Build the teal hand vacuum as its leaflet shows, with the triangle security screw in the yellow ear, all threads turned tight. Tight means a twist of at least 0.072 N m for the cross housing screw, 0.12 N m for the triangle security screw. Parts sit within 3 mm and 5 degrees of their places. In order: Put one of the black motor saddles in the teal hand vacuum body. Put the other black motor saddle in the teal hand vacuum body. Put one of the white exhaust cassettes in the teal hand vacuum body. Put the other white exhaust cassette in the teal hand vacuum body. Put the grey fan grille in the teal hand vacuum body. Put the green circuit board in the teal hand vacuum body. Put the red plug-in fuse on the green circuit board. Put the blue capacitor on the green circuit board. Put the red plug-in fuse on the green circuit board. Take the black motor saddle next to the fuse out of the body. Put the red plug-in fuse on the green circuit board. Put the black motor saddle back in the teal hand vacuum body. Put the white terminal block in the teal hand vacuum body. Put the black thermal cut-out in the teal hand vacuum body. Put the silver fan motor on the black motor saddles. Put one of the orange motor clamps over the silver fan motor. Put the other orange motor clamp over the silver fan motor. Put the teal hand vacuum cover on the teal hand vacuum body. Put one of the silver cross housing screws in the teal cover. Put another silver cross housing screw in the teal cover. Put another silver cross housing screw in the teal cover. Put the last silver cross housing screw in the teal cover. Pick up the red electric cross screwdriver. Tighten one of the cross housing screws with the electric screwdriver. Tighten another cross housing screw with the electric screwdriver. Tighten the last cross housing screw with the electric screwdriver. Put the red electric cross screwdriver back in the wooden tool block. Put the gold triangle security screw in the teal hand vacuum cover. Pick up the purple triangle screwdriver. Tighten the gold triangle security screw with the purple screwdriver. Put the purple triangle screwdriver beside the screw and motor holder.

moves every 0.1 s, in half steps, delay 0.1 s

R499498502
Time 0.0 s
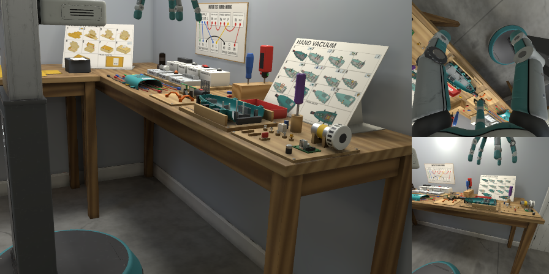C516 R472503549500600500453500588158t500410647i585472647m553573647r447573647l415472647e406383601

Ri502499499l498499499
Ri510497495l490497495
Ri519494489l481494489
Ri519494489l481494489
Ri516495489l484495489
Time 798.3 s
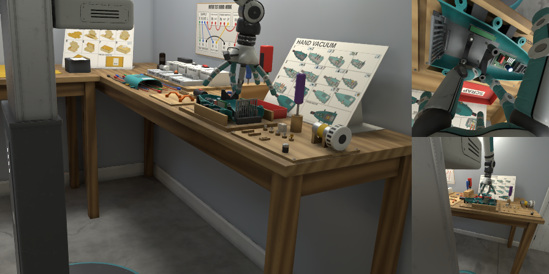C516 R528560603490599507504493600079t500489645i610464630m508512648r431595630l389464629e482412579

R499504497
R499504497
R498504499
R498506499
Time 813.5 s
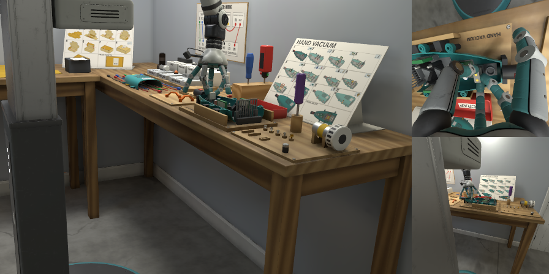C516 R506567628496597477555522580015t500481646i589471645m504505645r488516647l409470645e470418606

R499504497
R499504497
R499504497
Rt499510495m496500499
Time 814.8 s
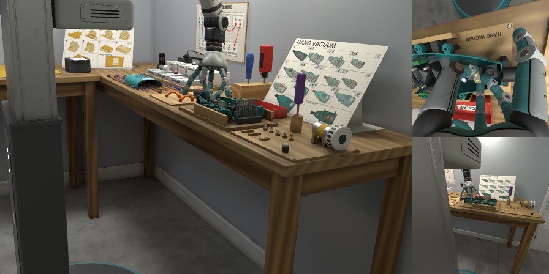C516 R506569628496597477555521580015t500481646i589471645m504506646r488516647l409470645e471420607

hold
hold
hold
hold
R498500496
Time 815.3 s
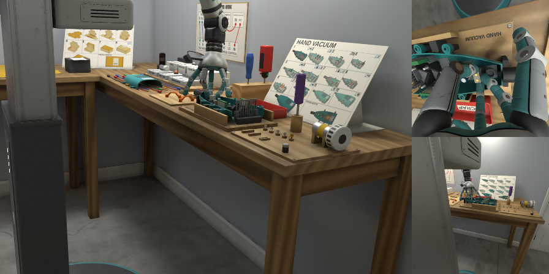C516 R506569628496597477555521580015t500481646i589471645m504506646r488516647l409470645e471420607

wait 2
Rt499511494r509484490
Rt499510495m497501500r508485491
Rt499508496r506488494
Rt500503499m499500500r502496498
Rt500499500m500500499r500501500
hold
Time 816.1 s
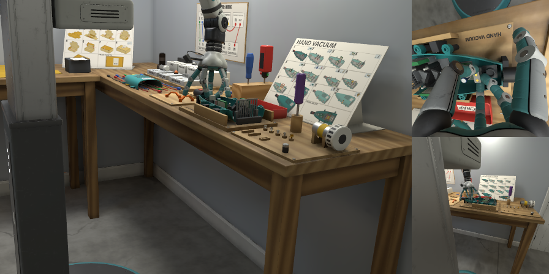C516 R506569628496597477555521580016t500480646i589471645m504506646r488517647l409470645e471420607

Rt500499500m501501500r500500499
Rt500499500m501502500r500500499
Rt500497500m502504500r498502500
Rt500493500i508497496m505507500r496505500l493498496
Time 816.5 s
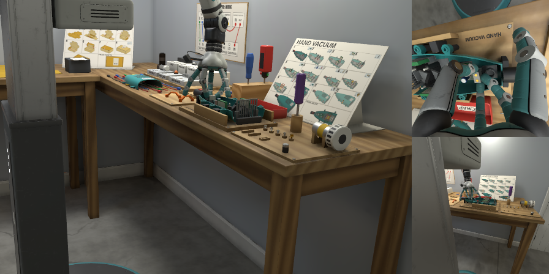C516 R506569628496597477555521580020t500478646i589471645m505507646r487518647l409470645e471420607

Ri513496492m507509501l488496492
Rt500497500i513496492m508511501r499502500l487496492
Rt500501500i513496491m506508501l487496491
R499488497503500499500i510497493m505506501l489497491
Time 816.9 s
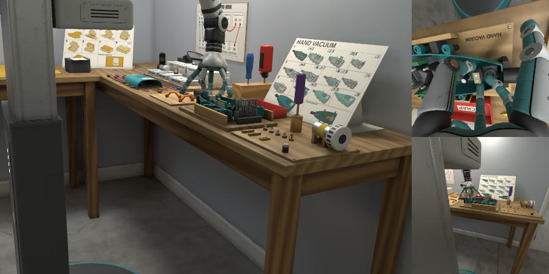C516 R506569628496597477555521580033t500473646i602467637m512516645r484521647l396466637e471420607

R500480496506500499500t500502500i508497494m504505501r501499500l492498493
R501480491513500498500i506498495m502502501r501498500
R502486489521500496500i504498496
R502490489522500495500m499499500
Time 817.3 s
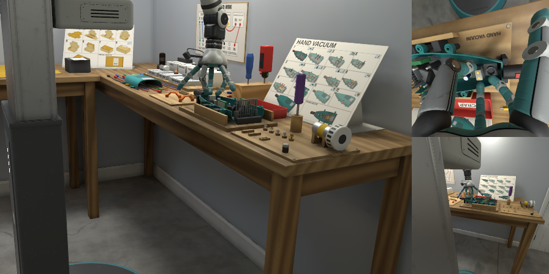C516 R506566628498599486556513582034t500475646i611464631m515521647r485520647l388464630e470415603

R502492489521500496500
R501492491517500499500i501500499
R500494493513500498500
R500496496
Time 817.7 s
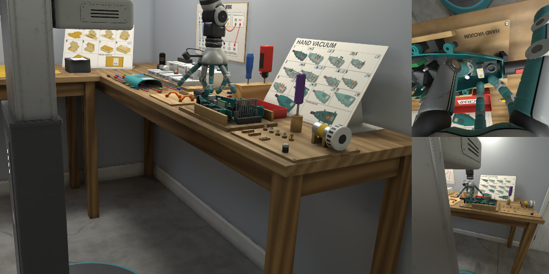C516 R507565626500600499556501583033t500475646i612463629m514520647r485520647l388464630e470411598

R499496497503500499500
hold
R499498497
Rt500509500i499500500m494492500r506492500l500500499
Rt500515500m493490500r507491500
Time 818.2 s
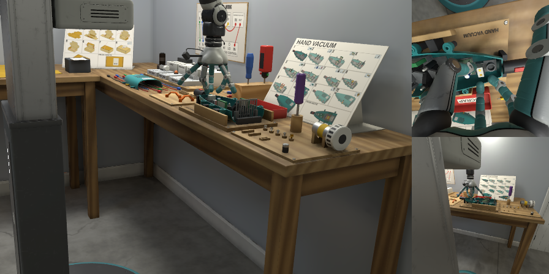C516 R507564626500600500556500583033t500475646i613463629m514519647r486519647l388464630e470411598

Rr507491500
Rt500508500m495493499r505493499
hold
hold
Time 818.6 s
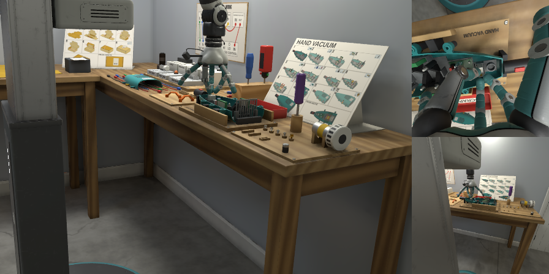C516 R507564626500600500556500583008t500490647i611464630m507510647r492510647l389464629e470411598

hold
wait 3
R499504497
R499508497500498500500
R499508497
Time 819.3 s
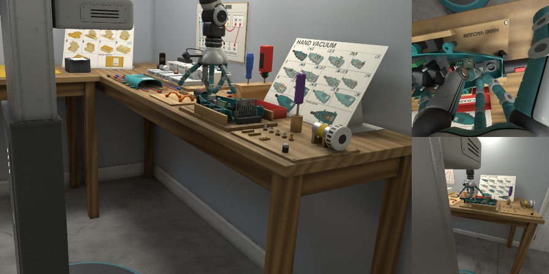C516 R507565626500600500556500583006t500490647i611464630m507508647r493509647l389464629e471412598

R499506497
R498508496m499500500r502500500
R498510496r503500500
R498514496m499501501
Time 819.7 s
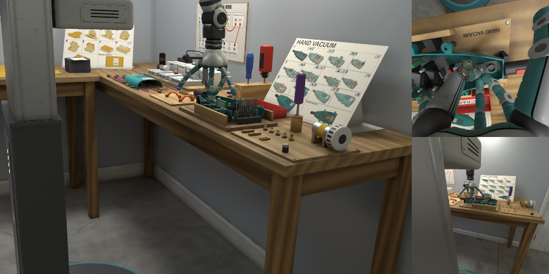C516 R507566626500600500555500583003t500491646i611464630m506507646r494507646l389464629e471412598

R496518495t500497502m498502502r503502502
R494522494t500495503m497505502r501503501
R494526494t500492504m497508503r500503501
Rt500490505m497511504
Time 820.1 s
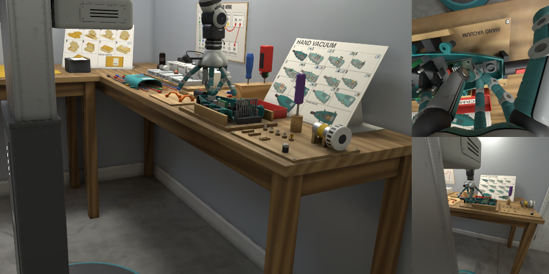C516 R507567627501600500555499583000t500492645i611464630m506505646r495505646l389464629e472413599

R495526492t500497501m500504501
Rt500495503m499507502
Rt500493503m499509503
Rt500491505m499512505r500505503
Rt500489506m498514506r500507504
R495522492t500491505m502508505r500506504
R497514493t500497502m500504502r500502501
R499506494t500500499m500500499r500500499
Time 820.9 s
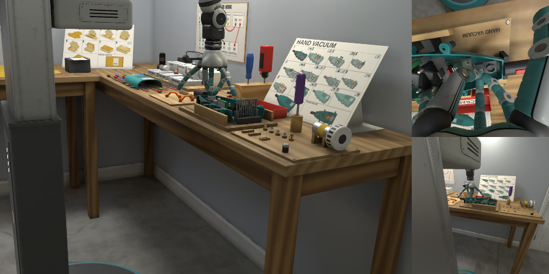C516 R507567627501600500555499583001t500492646i611464630m506506646r494506646l389464629e471413598

R498496496t500500499m501501499r499501499
R499484494t500499499m502501499r498501499
R504472486t500495500i501500500m502504500r498504500l499500500
R507466474500502500500t500491501m503508501r496508501
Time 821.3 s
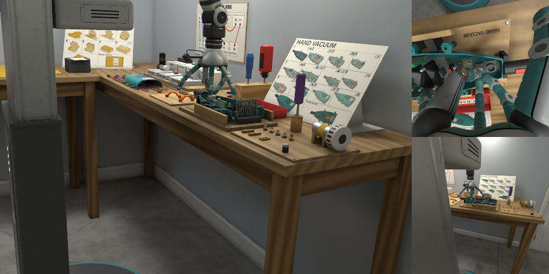C516 R507564626500600500555500583004t500491645i611464629m508507645r492507645l388464629e470410597

R515468453500504500500t500488502m505511502r495510502
R524472435500506500500
R533478417500508500500t500494501r497505501l500499500
R536480403498510499500i501500500
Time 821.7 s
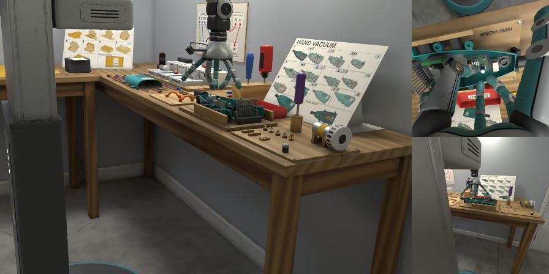C516 R512558612500600500559500581026t500479646i612464629m513517647r488516647l387464629e471405588

R540482393498512499500
R542484390498512499500
R540488389498512499500
R540490389498514499500
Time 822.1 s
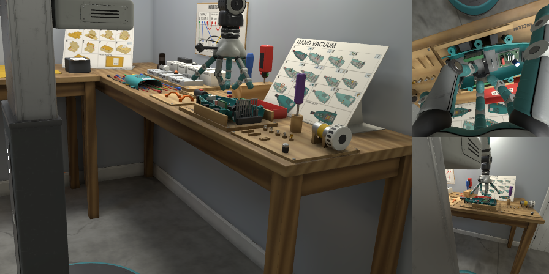C516 R521555589500600499566500575028t500478647i613464629m513518647r487517647l387463629e474403574

R540492389497514498500
R543494388497514498500
R542496390498514499500
R542498390498514499500
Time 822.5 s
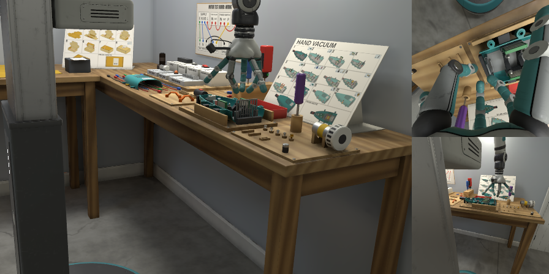C516 R531554565501600499574500568028t500478647i613464629m513518647r487517647l387463629e478403561

R540500389497514498500
R540502389497514498500
R540504389497514498500
R541506391498514499500
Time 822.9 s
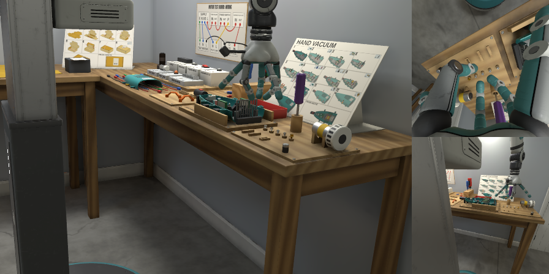C516 R540554540501600497580501560028t500478647i613464629m513518647r487517647l387463629e482407548

R539510395498512499500
R536514403497510498500
R532518414497508498500
R526522427499508497500
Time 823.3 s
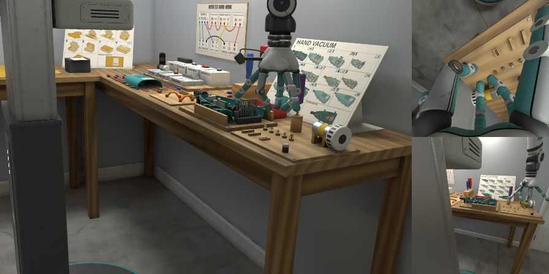C516 R548558519502600496585501553028t500478647i613464629m513518647r487517647l387463629e486415537

R520526442499506497500
R515528457498504499500
R510528473
R504524486498502499500
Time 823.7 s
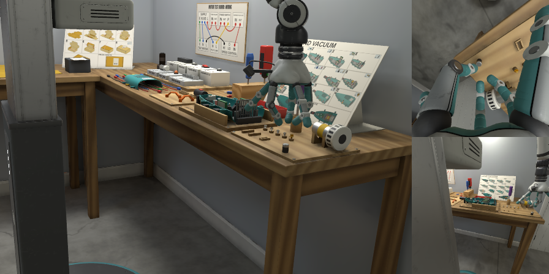C516 R552564509502600496586500550028t500478647i613464629m513518647r487517647l387463629e489422531

R499512494
R497502501
hold
hold
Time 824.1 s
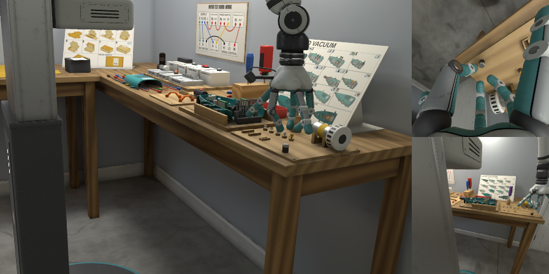C516 R553566508502600495587500550028t500478647i613464629m513518647r487517647l387463629e490424531

R497498501
hold
R496496502
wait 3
R497514501
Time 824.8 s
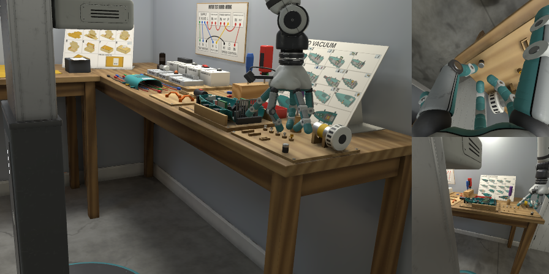C516 R552566508502600495587500550028t500478647i613464629m513518647r487517647l387463629e490424531

R496530502
R496540502500502500500
R499538502
R497532501
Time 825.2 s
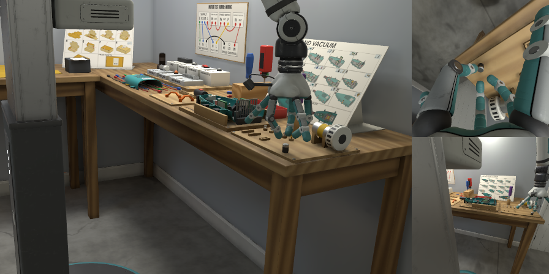C516 R552573509502600495587501549028t500478647i613464629m513518647r487517647l387463629e493429530

R497522501
R498510499
hold
hold
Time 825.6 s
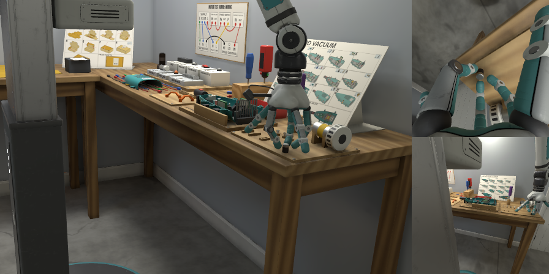C516 R552577509502600495587500549028t500478647i613464629m513518647r487517647l387463629e494432530

hold
Rt500503500m498497500r502497500
Rt500505500m497496500r503496500
Rt500505500m497496500r503496500
Rt500505500m496495500r504496500
Rt500505500m496495500r504496500
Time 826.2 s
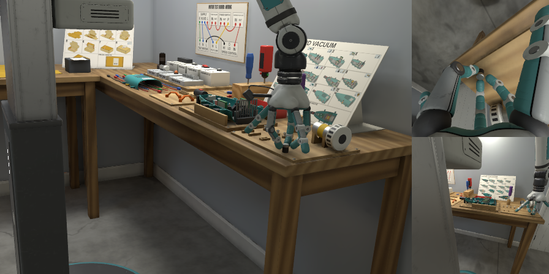C516 R552577509502600495587500549019t500483647i613464629m511514647r489514647l387463629e494432530

Rt500505500m496495500r503496500
Rt500503500m496495499r503495499
Rt500503498i499500501m498497498r502497498
Rt500506496i497501503m496495496r504495496l504502504
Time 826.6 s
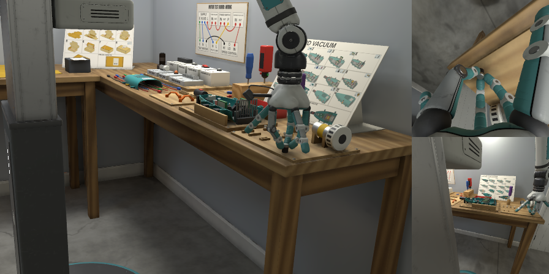C516 R552577509502600495587500549013t500485648i613464629m508511648r491511648l387463629e494432530

Rt500510494i494502505m495493495r505493495l506502505
R496488502i493502506r505494495l506502505
R496470507t500509495i494502505l506502505
R488458523i494502505l506502505
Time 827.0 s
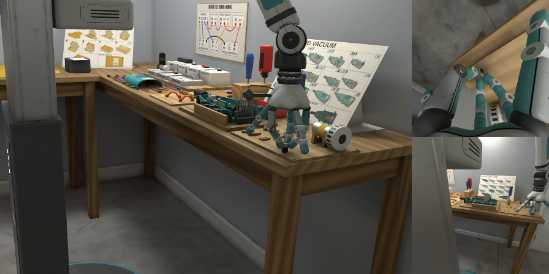C516 R552576509502600495587500549011t500486647i607465634m508511647r492511647l393465634e493430531

R479456546i494502505l506502505
R471458569i494502504l506502504
R465460587l506502504
R461462598l506502504
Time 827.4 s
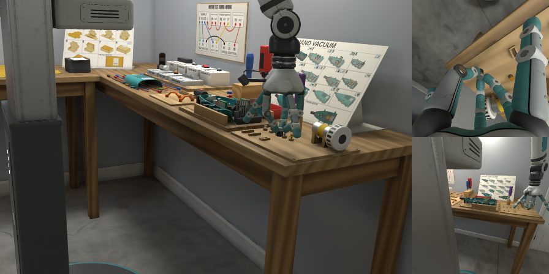C516 R548567520502600495587500549011t500486646i600468640m508511647r492511646l400467639e489419539

R458462603i496501503l506502504
R456466606i494502503l505502503
R456468606i495501503
R456470606i499500500
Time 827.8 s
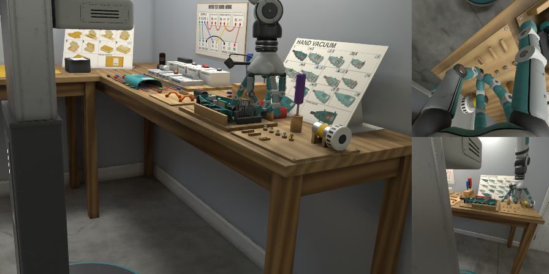C516 R539559543503600495587500549011t500486646i595469643m508511647r492511646l406469643e483409552

R456474606i498500501l502501501
R454476608
R454478608
R454480608
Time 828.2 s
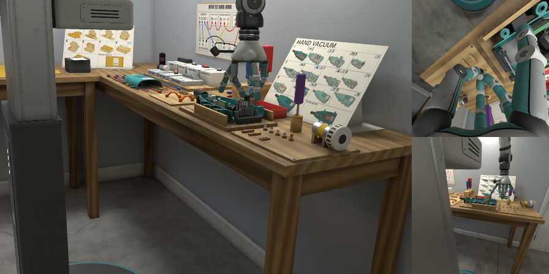C516 R529554567503600495587500549011t500486646i593469644m508511647r492511646l408470644e476402565

R456484609
R456486609
R456490609
R454494608i499501500m495493495r504494497l501500500
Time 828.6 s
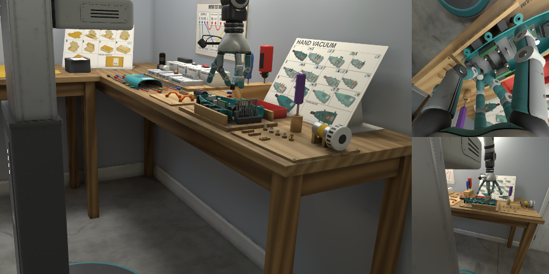C516 R520551591503600495587500549011t500486646i592470644m508511647r492511646l408470644e470400577

R456500606
R457506605
R460514600i498501501l502501501
R464524588
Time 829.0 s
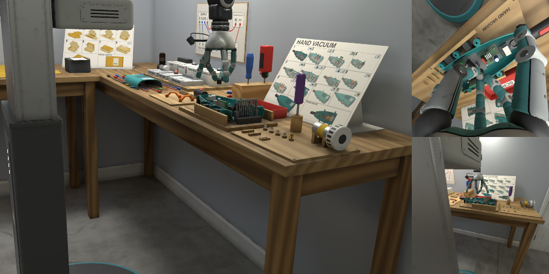C516 R510551615503600494587500549011t500486646i591470644m508511647r492511647l409471644e465402590

R470532575
R477538556
R484542537
R489540521
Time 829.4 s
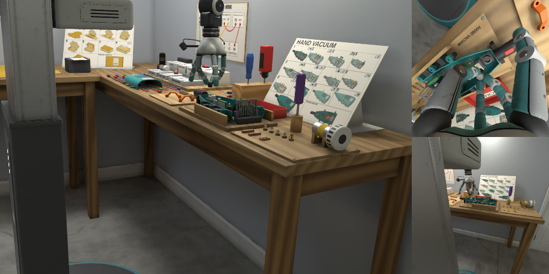C516 R504559630502600494587501549011t500486646i589471645m508511647r492511647l411471645e466409600

R495534509
R499522502
hold
R498500496
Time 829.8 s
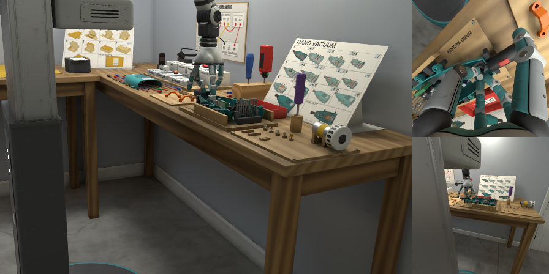C516 R503566633502600495587500549011t500486646i589471645m508511647r492511647l411471645e467413603

hold
hold
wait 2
R500498496
R501498494m496494496
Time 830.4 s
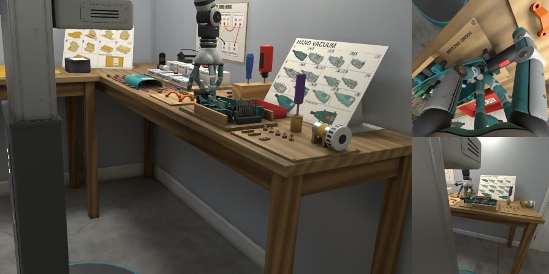C516 R503566633502600495587500549011t500486646i589471645m508511647r492511647l411471645e468413603

hold
hold
hold
R501500498
R503502499503500499500
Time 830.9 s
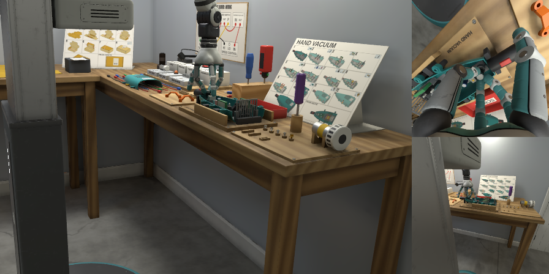C516 R504566632502600495587500549011t500486646i589471645m508511647r492511647l411471645e468413603

R501502498
R499502497
R499504497
R499504497
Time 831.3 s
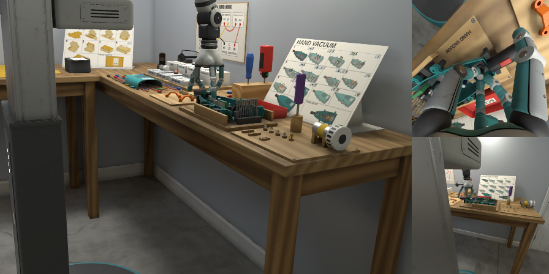C516 R504567632502600496587500549011t500486646i589471645m508511647r492511647l411471645e468413603

R499502497
R499502497
R499504497
R498504499
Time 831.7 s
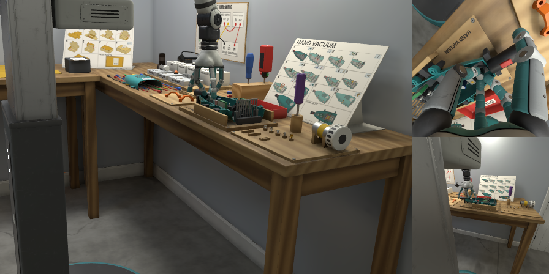C516 R504568632503600496587500549011t500486646i589471645m508511647r492511647l411471645e469414603

R498502499
R499502497
hold
hold
